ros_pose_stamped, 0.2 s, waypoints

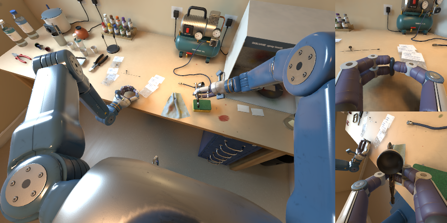R 591 22 122, 3 76 -65, 47 -58 -66, 1, tips 0 -8 145, 12 10 146, -12 10 145. L 587 379 30, 98 -18 -12, -18 -98 0, 4, tips 0 12 128, 12 -9 129, -12 -8 130. Camera 143 22 676, 48 16 -86, 32 -95 -1
right_pose: {position: {x: 0.5908, y: 0.0224, z: 0.1223}, orientation: {x: -0.882, y: -0.214, z: -0.112, w: 0.403}}
right_gripper: {position: 0.0009}
right_thumb: {thumb_x: 0.0000, thumb_y: -0.0084, thumb_z: 0.1449}
right_index: {index_x: 0.0115, index_y: 0.0096, index_z: 0.1455}
right_middle: {middle_x: -0.0115, middle_y: 0.0097, middle_z: 0.1452}
left_pose: {position: {x: 0.5872, y: 0.3791, z: 0.0296}, orientation: {x: 0.747, y: -0.067, z: 0.659, w: 0.059}}
left_gripper: {position: 0.0037}
left_thumb: {thumb_x: 0.0000, thumb_y: 0.0124, thumb_z: 0.1280}
left_index: {index_x: 0.0115, index_y: -0.0086, index_z: 0.1293}
left_middle: {middle_x: -0.0115, middle_y: -0.0083, middle_z: 0.1304}

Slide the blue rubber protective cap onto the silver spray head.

right_pose: {position: {x: 0.5913, y: 0.0218, z: 0.1228}, orientation: {x: -0.881, y: -0.219, z: -0.115, w: 0.402}}
right_gripper: {position: 0.0000}
right_thumb: {thumb_x: 0.0000, thumb_y: 0.0231, thumb_z: 0.1244}
right_index: {index_x: 0.0115, index_y: -0.0161, index_z: 0.1317}
right_middle: {middle_x: -0.0115, middle_y: -0.0164, middle_z: 0.1302}
left_pose: {position: {x: 0.6237, y: 0.2841, z: 0.1099}, orientation: {x: 0.756, y: -0.058, z: 0.580, w: 0.298}}
left_gripper: {position: 0.0000}
left_thumb: {thumb_x: 0.0000, thumb_y: 0.0020, thumb_z: 0.1210}
left_index: {index_x: 0.0115, index_y: 0.0001, index_z: 0.1241}
left_middle: {middle_x: -0.0115, middle_y: 0.0008, middle_z: 0.1243}
